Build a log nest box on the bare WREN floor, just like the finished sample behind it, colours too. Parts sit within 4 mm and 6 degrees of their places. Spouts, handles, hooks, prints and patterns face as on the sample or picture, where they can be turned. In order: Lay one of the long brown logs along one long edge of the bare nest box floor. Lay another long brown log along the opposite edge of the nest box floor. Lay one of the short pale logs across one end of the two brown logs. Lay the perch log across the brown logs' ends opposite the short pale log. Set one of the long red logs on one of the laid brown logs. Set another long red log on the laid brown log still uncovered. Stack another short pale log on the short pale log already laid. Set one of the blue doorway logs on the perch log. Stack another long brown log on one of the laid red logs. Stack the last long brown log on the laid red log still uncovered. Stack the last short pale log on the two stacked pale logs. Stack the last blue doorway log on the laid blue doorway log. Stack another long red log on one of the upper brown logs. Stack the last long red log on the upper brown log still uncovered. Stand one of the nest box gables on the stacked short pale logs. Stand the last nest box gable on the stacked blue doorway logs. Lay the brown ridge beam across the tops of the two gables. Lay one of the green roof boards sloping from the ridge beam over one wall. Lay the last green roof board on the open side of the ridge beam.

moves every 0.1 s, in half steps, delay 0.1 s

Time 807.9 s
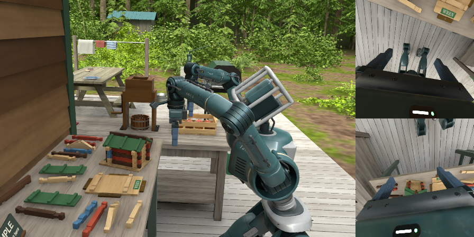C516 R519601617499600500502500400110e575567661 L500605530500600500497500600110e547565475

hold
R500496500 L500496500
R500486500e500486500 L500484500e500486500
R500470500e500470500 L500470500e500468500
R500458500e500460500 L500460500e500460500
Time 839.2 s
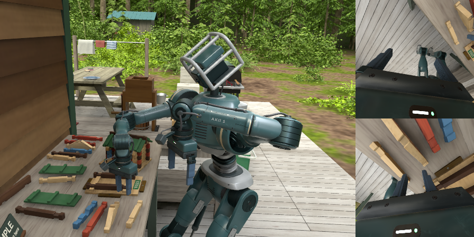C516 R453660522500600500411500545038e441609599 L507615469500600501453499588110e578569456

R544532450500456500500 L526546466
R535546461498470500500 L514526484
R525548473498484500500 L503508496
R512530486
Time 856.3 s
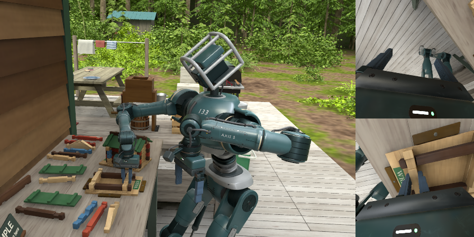C516 R448670563498600499400498501018e435609638 L512623463500600500453500588110e586578455

hold
hold
R500504502502500500519
hold
hold
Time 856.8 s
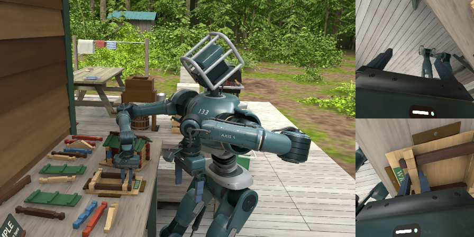C516 R448671563498600500400498501026e435609638 L512623463500600500453500588110e586578455

hold
hold
hold
R500482500
R498454502498500500500
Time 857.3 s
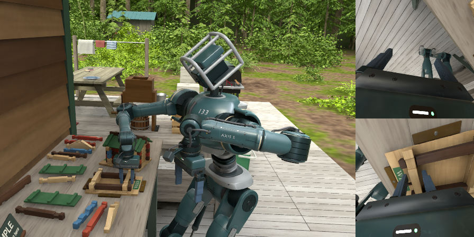C516 R448671563499600500400499501037e435609638 L512623463500600500453500588110e586578455

R494432517
R486424544
R479424569500498498500
R477426588500496498500
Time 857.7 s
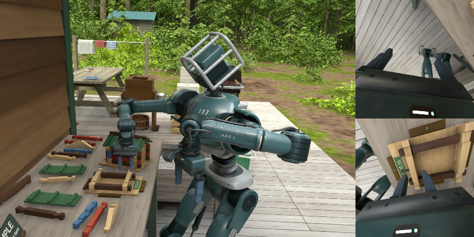C516 R446656570498600499400498501037e435603644 L512623463500600500453500588110e586578455

R476428598
R479428600500496500500
R481432601
R483436605502496498500
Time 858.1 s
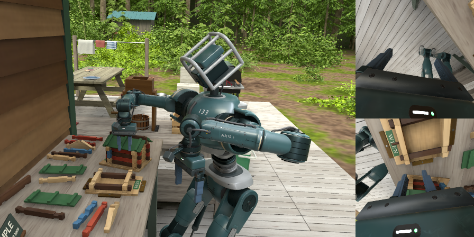C516 R441640592498600499400498498037e442596665 L512623463500600500453500588110e586578455

R484450611502494498500
R487472619
R492488624502496500500
R496494626502494500500
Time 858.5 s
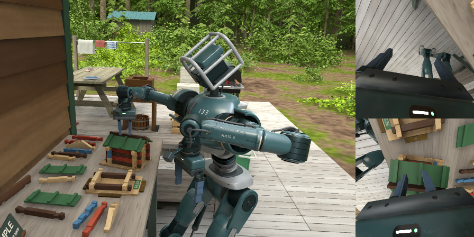C516 R438631617499600499400499495037e458593686 L512623463500600500453500588110e586578455

R500498625
R504502625502496500500e606506557
R508508624502496500500e607510545
R510518622500496500500e605508535
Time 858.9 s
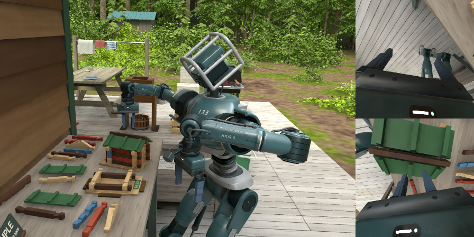C516 R438631644500600500400500491037e482593701 L512623463500600500453500588110e586579455

R513536615e600504525
R518560605e591502514
R518578594e578500508
R518586588502500502500e565500504
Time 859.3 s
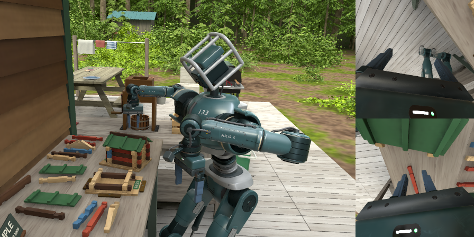C516 R441641669500600499401500490037e504595706 L512623463500600500453500588110e586579455

R519586586e555500501
R523586584502500500500e544502498 Le500498500
R521580570e530504498 Le502498500
R514570547e516504498
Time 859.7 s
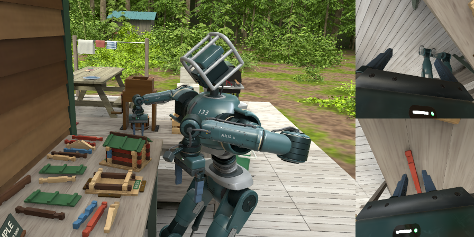C516 R445661687501600500401501490037e517595706 L512623463500600500453500588110e586578455

R507548525
R503520510
hold
hold
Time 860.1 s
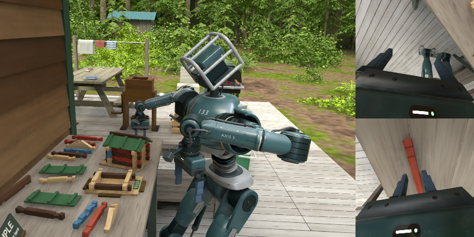C516 R447669692500600500401500490037e519596706 L512623463500600500453500588110e586578455

hold
hold
R496518501
R496534502
R498538502
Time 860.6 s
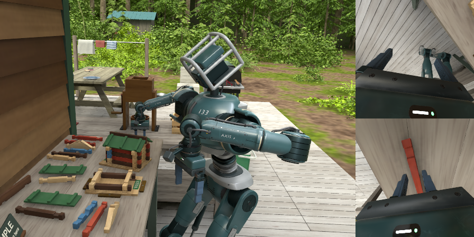C516 R446672692500600500401500490037e518596706 L512623463500600500453500588110e586578455

R500534502
R500520500
hold
hold
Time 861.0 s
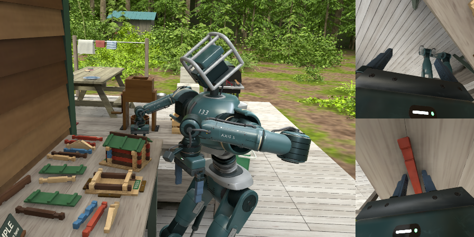C516 R446678692500600500401500490037e516596707 L512623463500600500453500588110e586578455

hold
hold
R500500500500500500463
hold
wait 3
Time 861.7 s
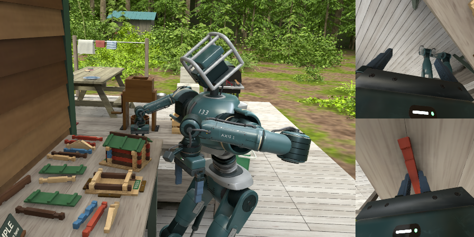C516 R446678692500600500401500490019e516596707 L512623463500600500453500588110e586578455

hold
R500484498e506504499
R498456496e516502500
R496428486e516494500
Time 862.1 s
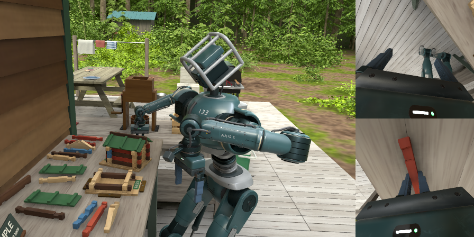C516 R446676692500600500401500490018e517596706 L512623463500600500453500588110e586578455

R496404472500498500500e510488501
R495390460500494500500e500488502
R494386452500492498500e488494502 Le502500500
R493388448498488498500e474498503
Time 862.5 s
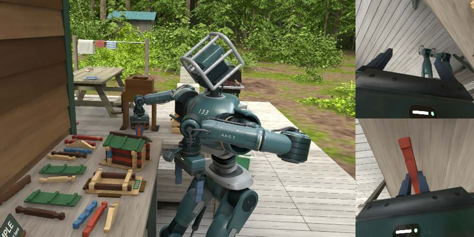C516 R445656687500600500401500488018e519594706 L512623463500600500453500588110e586578455

R493392448498486500500
R492410440500478500500e460476499
R490440425500468498500e447464499
R488468405500460498500e437474498
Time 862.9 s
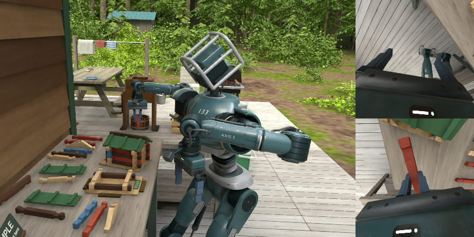C516 R444633676499600500403500476018e513592707 L512623463500600500453500588110e586578455

R485488387500452500500
R486498377498446500500
R486500375498444500500
R486500375498444500500
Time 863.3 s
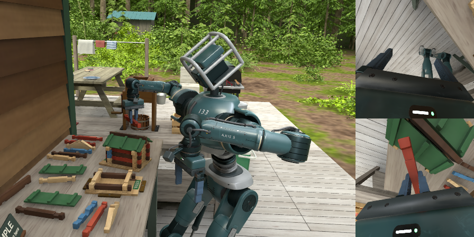C516 R442629652500600501417500444018e494589705 L512623463500600500453500588110e586578455

R488502375498446500500
R488502375498446500500
R486504375500446500500e382518414 Le498500500
R487510381500448500500
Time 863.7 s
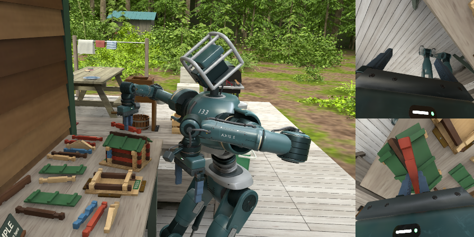C516 R439629624499600500448500414018e466594692 L512623463500600500453500588110e586578455

R489518386498450500500
R491542400498456500500
R491572416498466500500
R493594428498476500500
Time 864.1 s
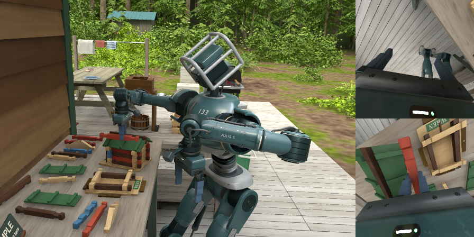C516 R437634599499600501484501401018e446597672 L512623463500600500453500588110e586578455

R492602435500484502500
R493596446500490502500
R495582464
R498556482
